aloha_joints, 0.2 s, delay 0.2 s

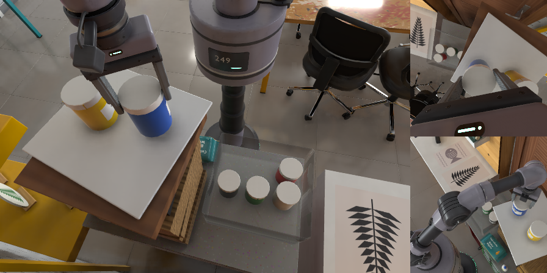R joints 9 37 58 -31 103 -72, 578 -80 1492, -1 1 -100, 52 -86 -1, 80. Torso joints 495. Camera 814 124 1841, -45 -18 -87, -24 97 -7
[0.149, 0.652, 1.016, -0.550, 1.791, -1.251, 0.73, 0.495]

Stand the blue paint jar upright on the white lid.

[0.188, 0.743, 0.944, -0.544, 1.764, -1.213, 0.64, 0.495]
